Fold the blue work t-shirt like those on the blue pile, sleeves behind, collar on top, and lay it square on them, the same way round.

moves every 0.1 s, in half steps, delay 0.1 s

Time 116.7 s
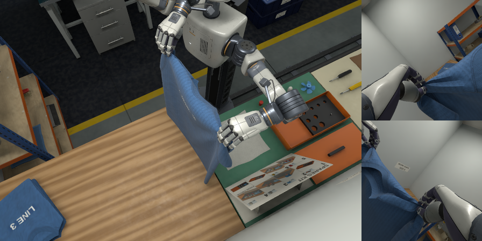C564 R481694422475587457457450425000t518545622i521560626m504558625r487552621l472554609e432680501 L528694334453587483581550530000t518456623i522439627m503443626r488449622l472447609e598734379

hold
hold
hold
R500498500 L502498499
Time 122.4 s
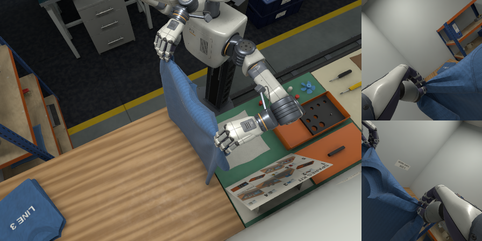C564 R478702420475587457456450425000t518544622i521560626m504558625r487552621l472554609e430680504 L525702333453587483581550530000t518456623i522439627m503443626r488449622l472447609e601738380

R469522483 L469524483
R470522485500502500500 L472520484
R470524485500504500500 L467524483
R464532480e485516501 L462532481500498500500
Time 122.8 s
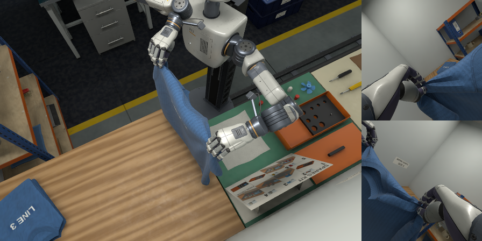C564 R471707416474587458455450426000t518544622i521560626m504558625r487552621l472554609e426685503 L518707329453587483581550530000t518456623i522439627m503443626r488449622l472447609e598739379

R459542478500504500500 L459542478
R456546476500504500500 L459548478500496500500
R459546478500504500500 L457546478
R459548478500504500500 L457546478
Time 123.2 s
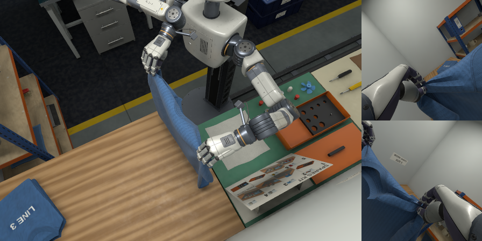C564 R463715412473587459453450427000t518544622i521560626m504558625r487552621l472554609e423688503 L511715325454587482581550531000t518456623i522439627m503443626r488449622l472447609e596742378

R459548478498506501500 L457546478498498501500
R457548478498506501500 L458548476498496501500
R457548478500506500500e484524495 L457548478
R457548478e484524497 L457548478500498500500
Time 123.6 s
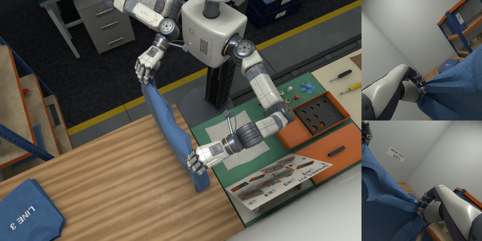C564 R455724408471587459450450429000t518544622i521560626m504558625r487552621l472554609e419694501 L502724320454587481580550532000t518456623i522439627m503443626r488449622l472447609e593745377

R459546478500504500500 L457546478500498500500
R459546478500504500500 L459548478500496500500
R456546476500506500500 L458548476
R456548476 L457548478500498500500
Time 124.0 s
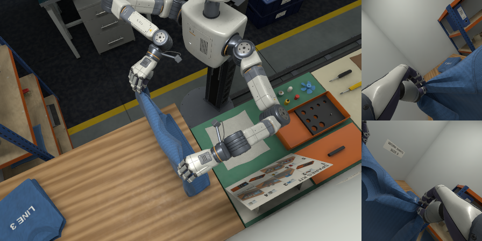C564 R447734403470587460448450430000t518544622i521560626m504558625r487552621l472554609e415699500 L494734316454587480580550534000t517456623i522439627m503443626r488449622l472447609e589749375

R457548478500504500500 L456546476500498500500
R457546478498506501500e489526493 L457546478500496500500
R459546478e493522492 L457546478
R461548477500504500500 L459548478
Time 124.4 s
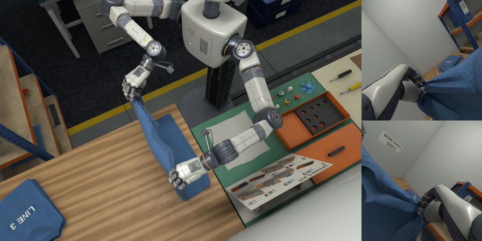C564 R438743399469587461445450433000t518544622i521560626m504558625r487552621l472554609e413706498 L485743311455587480579550535000t517456623i522439627m503443626r488449622l472447609e582752374

R459546478500504500500 L458548476499498503500
R456546476500506500500 L459548478498496501500e469512495
R456548476 L457548478500496500500e465508495
R459548478500504500500 L457544478
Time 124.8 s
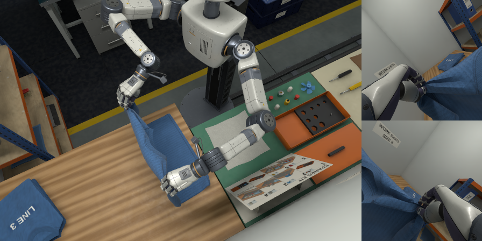C564 R429753394468587462443450434000t518544622i521560626m504558625r487552621l472554609e411711496 L476753306455587479579550536000t517456623i522439627m503443626r488449622l472447609e576755373

R457546478498506501500 L457546478500498500500
R457548478 L457548478500496500500
R459548478500504500500e498526488 L458548476
R457548478500504500500 L456548476
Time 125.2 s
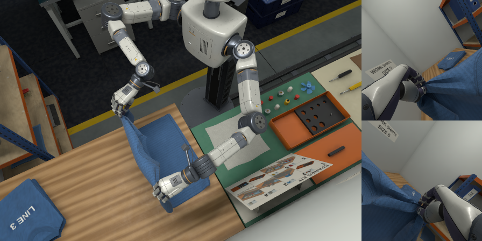C564 R421762389467587463441450436000t517544622i521560626m504558625r487552621l472554609e409718494 L468762302455587478578550538000t517456623i522439627m503443626r488449622l472447609e567758372

R459546478501506502500 L457546478498498501500
R459546478500506500500 L459546478498496501500
R458546476 L459546478
R456548476498504501500e501530485 L457546478500496500500
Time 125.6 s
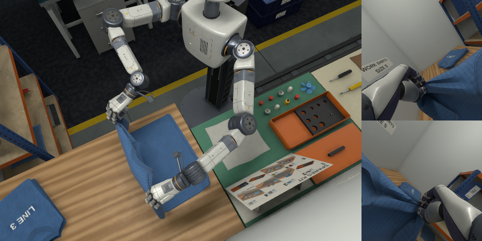C564 R412772385465587465439450438000t517544622i521560626m504558625r487552621l472554609e409724492 L459772297455587477577550539000t517456623i522439627m503443626r488449622l472447609e557760373

R457548478498506501500e504528482 L457546478
R457546478500506500500 L456546476
R461544479500504500500 L461544477500498500500
R475528487 L472528486
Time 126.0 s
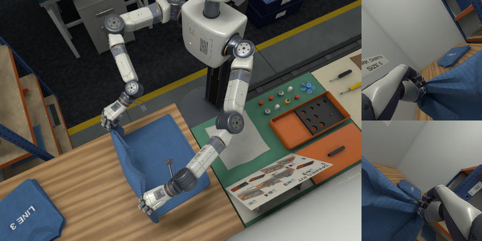C564 R403783380464587466437450440000t517544622i521560626m504558625r487552621l472554609e410732488 L450782292456587477577550540000t517456623i522439627m503443626r488449622l472447609e539759376

L490512495
L502498499498498501500
hold
hold
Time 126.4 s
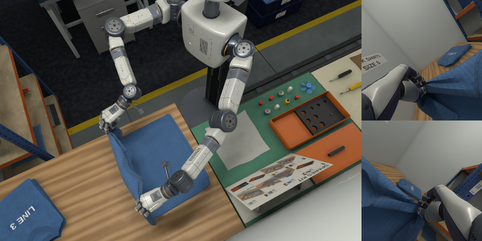C564 R402784379464587466437450441000t517544622i521560626m504558625r487552621l472554609e410733487 L448784292456586476576550541000t517456623i522439627m503443626r488449622l472447609e536758377

hold
hold
hold
R501506504502500499500 L501506504501500497500
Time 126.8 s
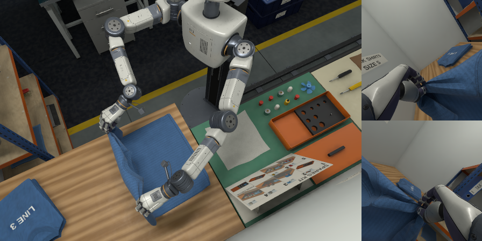C564 R401784379464587466437450441000t517544622i521560626m504558625r487552621l472554609e410733488 L448784292456587476576550541000t517456623i522439627m503443626r488449622l472447609e536759377

R502514506503500497500 L503514508503500497500
R501520508503500497500 L501520510503500495500
R503520509503500497500 L503522509503500495500
R515524514505500496500 L513526513503500495500
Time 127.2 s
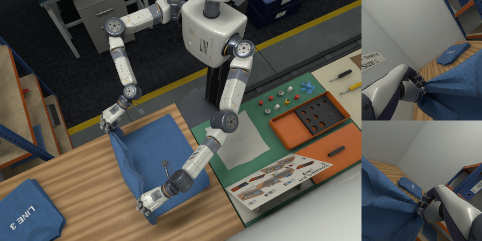C564 R402787380465588467436452440000t517544622i521560626m504558625r487552621l472554609e409734488 L449787293458588477577548542000t517456623i522439627m503443626r488449622l472447609e537760377

R527530517506500494500e501502497 L527530517504500494500
R533534518506500494500 L535534518504500492500
R537536517506500494500 L535536518504500492500
R535538518506500494500 L533538518504500492500
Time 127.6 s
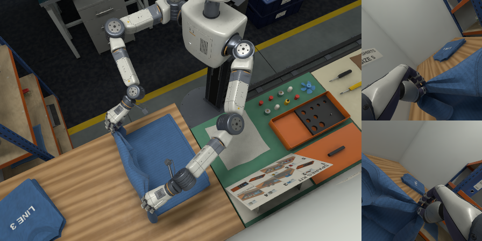C564 R407793384469590471434457438000t517544622i521560626m504558625r487552621l472554609e409735488 L454793296462590479579543543000t517456623i522439627m503443626r488449622l472447609e544764376

R533538518506500494500 L533538518504500492500
R533538518506500494500 L533538518504500492500
R535536518506500494500l500499500e504510494 L535536518504500492500e544510498
R535536516504500494500e503510495 L533536518504502492500
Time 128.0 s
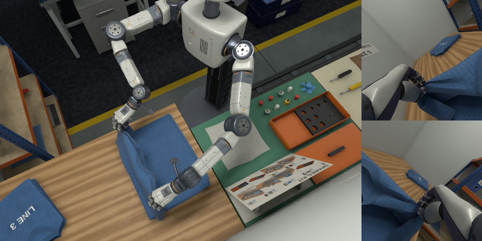C564 R414801387473593474433462436000t517544622i521560626m504558625r487552621l472554609e409738487 L461801300467593482581538544000t517456623i522439627m503443626r488449622l472447609e553769376

R533536517504500494500 L535536518506500494500
R533536518506500494500 L533538518506500494500
R532538519506502494500 L533536518504500492500r500501500
R533534517506502494500 L533534517503500491500
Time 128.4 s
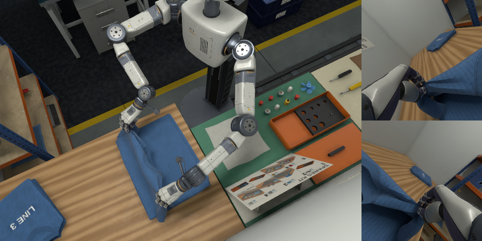C564 R421808391476595478431468435000t517544622i521560626m504558625r487552621l472553609e410741486 L468808304471595485583532545000t517456623i522439627m503443626r488449622l473447609e561770376

R532530515508502491500 L530530515505500490500t502473486
R530528515508502491500e507506489 L530528515505500490500
R528528516508502491500 L528528516506500492500
R528528516508502493500 L528528516505500490500
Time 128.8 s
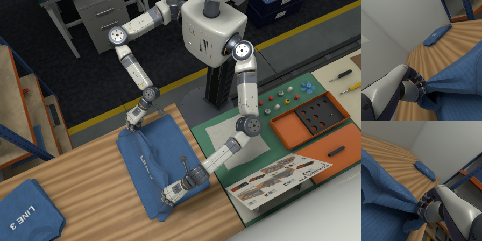C564 R427815394481597482429474435000t517544622i521560626m504558625r487552621l472553609e411744485 L474815307478597487585526546000t517456623i522439627m503443626r488450622l473447609e567772377

R530526515508502491500 L528528516507502489500
R531528517508502491500 L531528517507500489500
R531530517508502491500 L531528517506500492500
R530530515508504491500 L530528515505500490500
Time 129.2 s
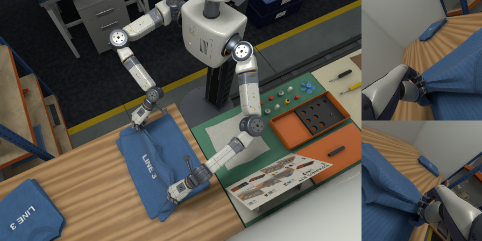C564 R434820398487598488426482435000t517544622i521560626m504558625r487552621l472553609e412747483 L480820311484598492587518547000t517456623i522439627m503443626r488450622l473447609e571773377

R530528515508504491500t502524488 L530530515505500490500
R528528516508502493500 L528528516505500490500
R528528516506502494500e508508491 L528528516505500490500
R525526513506502494500i499479492m501490496r500499500e508506491 L525524513506500492500
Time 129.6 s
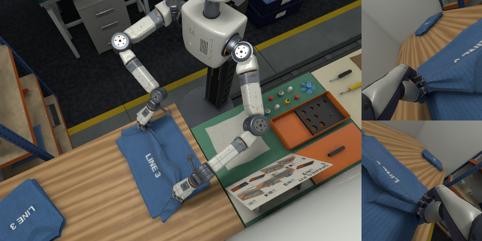C564 R440827402492600494424490436000t517544622i521560626m504558625r487552621l472553609e414751482 L487827314492600495588509547000t517457623i522439627m503443626r488450622l472447609e576774378

R522522510506504492500e506510494 L520522510504500492500
R518520509506504492500 L518522509504500492500
R516520510506504494500t500525487r500499500 L516522510504500492500
R516520510506502494500i495480492l500499500 L516520510504500492500
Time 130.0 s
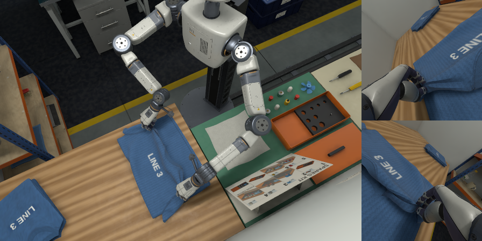C564 R444831403497600497422496437000t519544622i525559626m504555624r487551622l472553609e415753481 L491831316496600498588504547000t517457623i522440627m503443626r488450622l472447609e577774379

R515520508504502494500t500525487 L516518510504500492500
R512512504 L512512504
Rt500526487m500493497
hold
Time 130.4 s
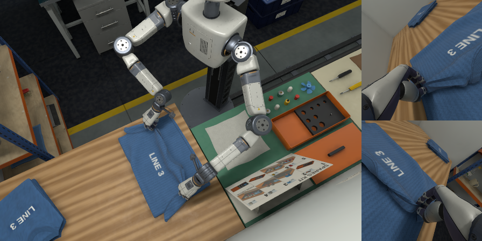C564 R447834405500600500422500438000t519544622i526559626m504554624r487551622l472552609e416755480 L494834318500600500588500547000t517457623i522440627m503443626r488450622l472447609e578775379

Ri494479491r500499500
Rl501499500
Ri496478491
Ri499477491
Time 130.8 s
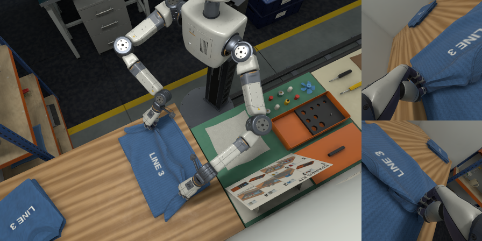C564 R447834405500600500422500438000t517545623i520560627m503553624r487550622l472552609e416755480 L494834317500600500588500547000t517457623i522440627m503443626r488450622l472447609e578775379

R498498501501502497500 L498496501501500497500
R496488499506502492500 L496486499504500492500
R492476496511500488500 L492476496508500487500
R490468495512500485500 L490470495509500482500
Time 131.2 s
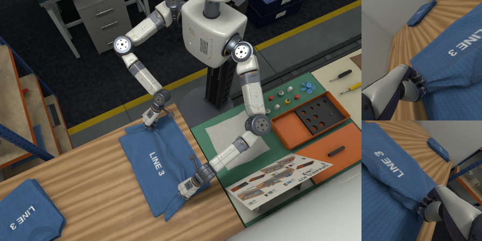C564 R447832405503600502421504438000t517545622i516561627m503552624r487550622l473551609e416755480 L493832317503600502588496547000t517457623i522440627m503443626r488450622l473447609e577774378

R489470493512500485500 L488470496509500482500
R487472494512500485500 L489470493509500482500
R487470492512500485500 L487472494510500484500
R487472494512500485500e495478504 L487472492510500484500
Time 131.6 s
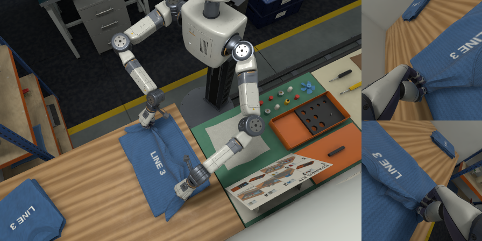C564 R445827404513599511422517439000t518545622i516561627m503552624r487550622l473551609e414752481 L492826316515599508587483547000t517457623i522440627m503443625r488450622l472447609e569771376

R487472494510500486500 L487472492507500483500
R487472492510500486500 L487472492507500483500
R487472492510500486500 L485472494508500485500l500501500
R485474492512500485500 L485472492510500484500
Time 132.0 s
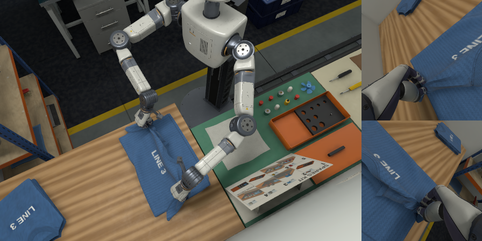C564 R443821402523596518425529441000t518545622i516561627m503552623r487550622l473551609e414748482 L490821315526596514584471546000t517457623i522440627m503443625r488450622l472447609e558766374

R487476494511500488500 L487474494508500485500
R492484496 L492482496
R497494499501500497500 Lm501509496
L502500499
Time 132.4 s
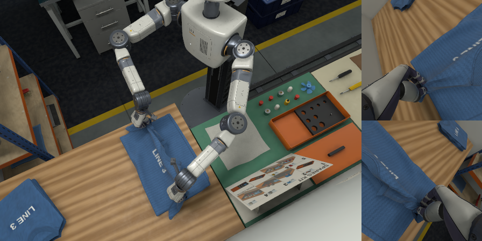C564 R441817402529593523427537443000t518545622i516561627m503552623r487550622l473551609e414747481 L488817314533593518581462544000t517457623i522440627m503444625r488450622l472448609e547761375

hold
hold
hold
hold
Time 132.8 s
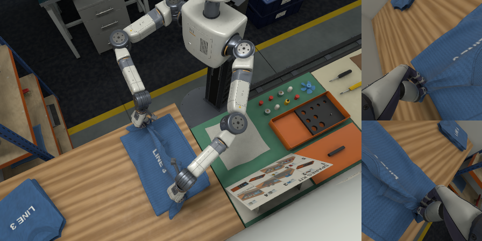C564 R441817402529593523427537442000t518545622i516561627m503552623r487550622l473551609e414747481 L488817314533593518582463544000t517457623i522440627m504444625r488450622l472448609e547761375

hold
R508506504 L508508504
R515516508 L513516508
R518522511 L520522510
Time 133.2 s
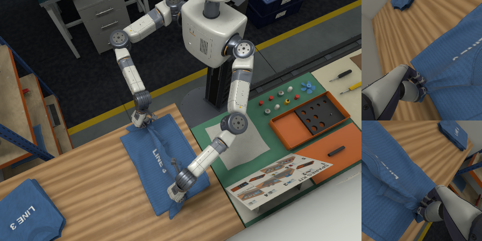C564 R442817402529593523427537442000t518545622i516561627m503552623r487550622l473551609e414747481 L488817315533593518581463544000t517457623i522440627m504444625r488450622l472448609e548761375

R518522511 L520522510e533508498
R518520509 L518520509
R518520509 L518520509
R518520509 L518522509
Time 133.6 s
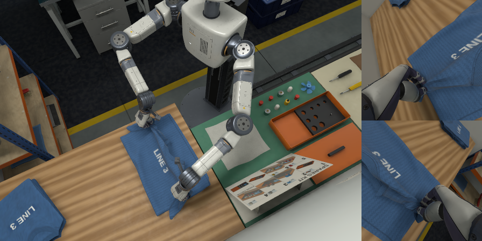C564 R445822404529593523427537442000t518545622i516561627m503552623r487550622l473551609e414750481 L492822317533593517582463544000t517457623i522440627m504444625r488450622l472448609e554763374

R516522510 L517522507
R508524504499500503500 L505524503499500503500
R495528497497500505500 L495526497497500505500
R487528494496500506500e503506497 L488528496496500508500
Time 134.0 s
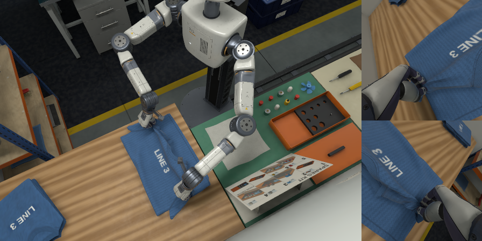C564 R448826405528593522427536442000t518545622i516561627m503552623r487550622l473551609e414752481 L494826318532593517582464544000t517457623i522440627m504444625r488450622l472448609e558766374

R485528494496500506500 L487530494496500508500
R487528494494500506500 L487528494496500508500
R490528495494500508500 L487526494496500508500
R488528496494500508500 L487528494494500508500
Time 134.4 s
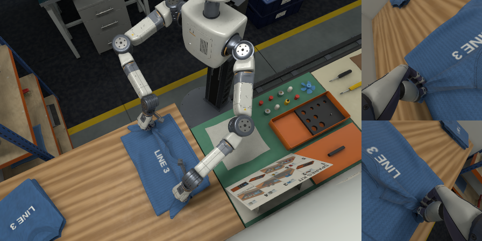C564 R445832404524595519425531441000t518545622i516561627m503552623r487550622l473551609e415754481 L492832316527595515584469545000t517457623i522440627m504444625r488450622l472448609e557769375

R488528496494500508500 L489528493495500510500
R492524496489502512500 L497524497492500515500
R502520499486500515500 L503520501489500518500
R508516504485500518500 L507518502488500521500
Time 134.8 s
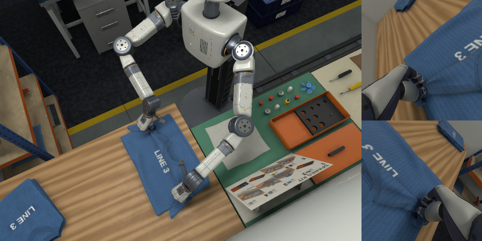C564 R443837403517598514423522440000t518545622i516561627m503552623r487550622l473551609e416757481 L490837315519598510586478546000t517457623i522440627m504444625r488450622l472448609e558772377

R508514506485500520500 L508516504489500523500
R508512506489500516500 L510512505491500518500
R511508507493500511500e504498494 L513508506495500510500
R515506508494500506500 L513504506496500508500
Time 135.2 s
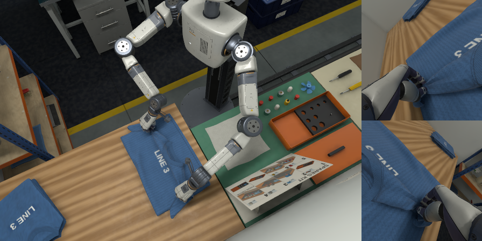C564 R444840403505600504422507438000t518546622i516561627m503552623r487550622l473551609e416758480 L491840316506600503588493547000t517457623i522440627m504444626r488450622l472448609e570777378

R515504508496500506500 L515504508496500508500
R516504510496500506500 L517504507496500508500
R513504508496500506500 L515504508498500507500i498523491
R510504505
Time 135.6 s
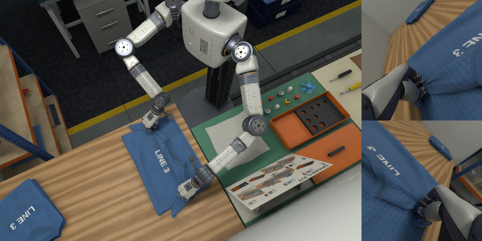C564 R446840405502600501421502438000t518546622i516561627m503552623r487550622l473551609e417759480 L493840317501600500588499547000t517457623i522440627m504443626r488450622l472448609e575777379

L503502503
L500500500
hold
hold
hold
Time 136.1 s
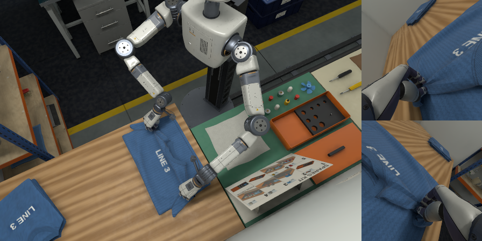C564 R447840405501600500422500438000t518546622i516561627m503552623r487550622l473551609e417759479 L494841318500600500588500548000t518457623i523440627m504443626r488450622l472448609e577777380

hold
R506504504 L505502503
R511504507 L510502505
R513504508 L515502506
R513504508 L515502506
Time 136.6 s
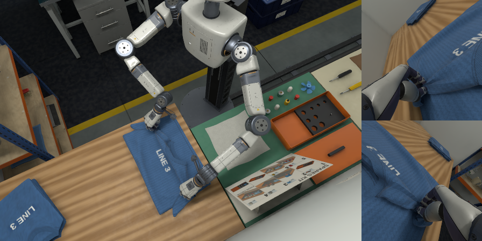C564 R448840406500600500422500438000t518546622i516561627m503552623r487550622l473551609e417759479 L495841319500600500588500548000t518457623i523440627m504443626r488450622l472448609e578777380

R515504508 L515502508
R515506508 L513504506
R511508507 L510508505
R508512506i504478492 L508512504
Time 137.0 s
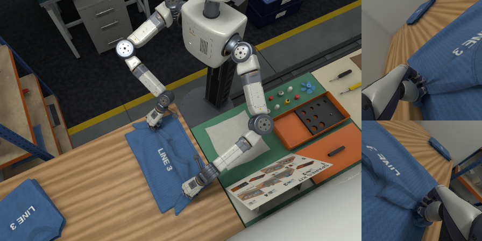C564 R451841407500600500422500438000t518546622i516561627m503552623r487550622l473551609e418760479 L498841320500600500588500548000t518457623i523440627m504443626r488450622l472448609e582777381

R506512504t500517492i504479493m501498499r500502500l499502500 L507510502t500480491i497518493m501507497r500498500l500498500
R508510504t497500499i503490496m501504501r500507500l499507500 L507508502t498496498i498508497m500501499r500493500l500494500
R509510503502500499500t495489502i501497498m500508502r500507500l500507500 L507506502t497508501i498501498m500497499l500492500
R509508503t494487502i501499498m500509502r500508500l500506500 L507506502t497510501i499500498m500496499r500492500l500493500
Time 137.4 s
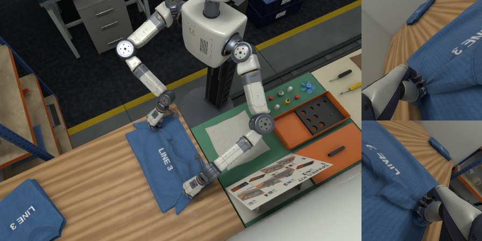C564 R452841408500600499421500438000t520545622i521561627m504553623r487554621l472556609e418761479 L499842321500600500588500548002t517458623i522440627m504442626r488446622l472444609e583777381

R509508503t495484502i500502498m500511502r500508500l500507500 L507506502t498512501i499497499m500494500r500492500l500493500
R508506504t496487501i500503499m500513503r500507500l500507500 L507504502t499511500i500495499m500493500r500492500l500493500
R508506504t499490500i500504499m500514502r500506500l500507500 L507502502i500494499m500493500r500494500l500493500
R508506504t500493500i500505499m500515502r500506500l500507500 L507502502t500505500i500493499m500491500r500492500l500493500
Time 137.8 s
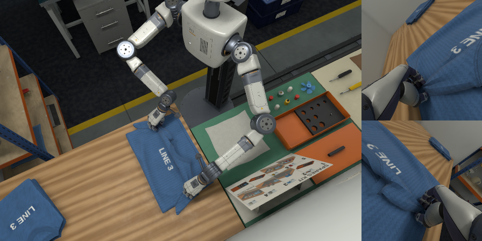C564 R453842408500600500421500438021t514528624i521565625m504562624r487563621l472564609e419761479 L500842321500600500588500547022t515472624i521436625m504436625r488437621l472435609e584777381

R508506504m500512502 L505502503t500502500i500494500r500495500
R507504502t500494500i500505500m500513502r500506500l500506500 L505502503t500503500i499493500m500492500r500494500l500495500
R505504503t500495500r500504500e501496497 L505502503i499495501m500494501r500496500
R505504503t501495500i500505500m500512501r500505500l500505500 L505502503t501505501i500494501m500492501r500494500l500495500
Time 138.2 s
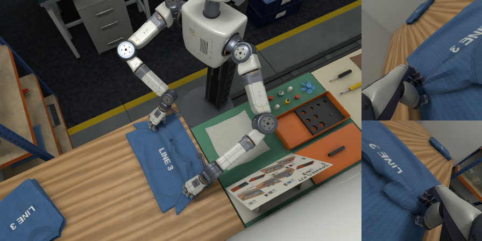C564 R455842409500600500421500438037t514521624i521573625m504573624r487570621l472572609e419762478 L502842322500600500588500548034t514476624i521427624m504427624r488429621l472428609e586777382

R505506503t501499500i500503500m500510501 L505502503r500495500
R505506503t500498500i500504500m500511501r500505500l500505500 L504502501t500505500i500494500m500493500r500495500l500495500
R505504503 L504502501i500496500
R505504503t500496500i500504500m500510501r500505500l500505500 L505504503t500505500i500495500m500493501r500496500l500495500
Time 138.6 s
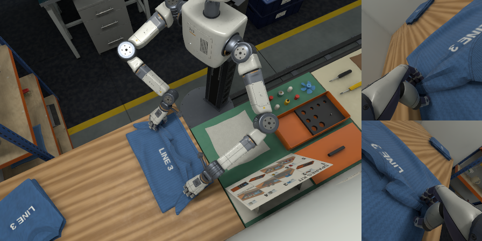C564 R456842410500600500421500438047t515518624i521579625m504580624r487576621l472578609e419761478 L503842323500600500588500548046t515481625i521420625m504420625r488423621l472422609e587776382

R505506503 L505504503t500504500m500495501
R505506503t500495500i500504500m500509501r500505500l501505500 L505502503t500506500i500495500m500494501r500495500l500495500
R505506503i500503501m500508502 L505502503t500504500m500495500e506492498
R505504503t500494500i500504500m500509501r500505500l501503500 L505504503t500505500i501495500m500493500r500495500l501497500
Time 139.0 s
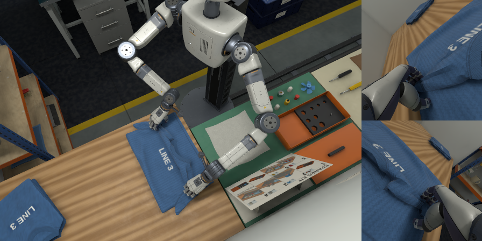C564 R457842411500600499421500438057t515513624i521585625m504586625r487581621l472584609e420761478 L504842323500600500588500548057t515487625i521415625m504415625r488418621l472416609e588776382

R504506501i500502500m500508501l500503500 L506504500l501498500
R504506501t500494500i500504500m501509500r500505500l500503500 L504504501500500500500t500505500i501495500m500493500r500495500l501497500
R504506501m501507501r500504500 L504502501
R505506503t500495500i500504500m501509500r500505500l500505499 L505502503t500506500i500495500m499493500r500495500l499494499
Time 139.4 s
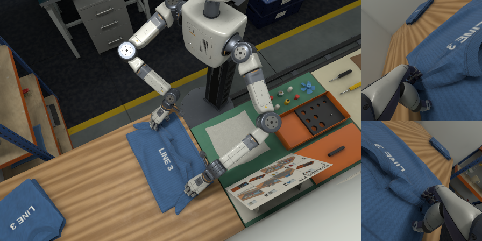C564 R458842411500600499421499438069t515507624i521591625m504592625r487587621l473588609e420762477 L505842324500600500588500547068t515492625i522409625m504409625r488413621l473412609e590775382

R505506503l500505499 L505502503l499495499
R505506503m500505500 L505504503m499497500l500497499
Ri500499501m500503501r500501500 Li499501500m500499500
Ri500498501m500501501 Lm500501500
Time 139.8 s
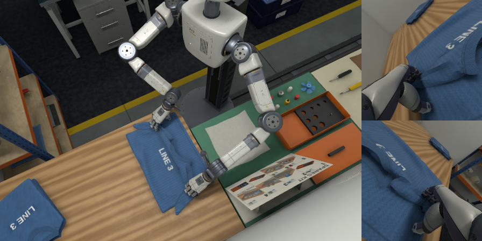C564 R459842412500600499421499438077t515503624i521595625m504596625r487591621l473592608e420762477 L506842325500600500588500547078t515497625i521405625m504405625r487409621l473408608e591774383

Ri500496501m500500501 Li500503500m500502500
R502504499m500499501 L501500497i500503499m500503500
R502490499i500496500m500499501 L501486497i500503500
R503474501i500495500m500498501 L502470499i500503500m500503501
R503462501m500498500e492474501 L500458500
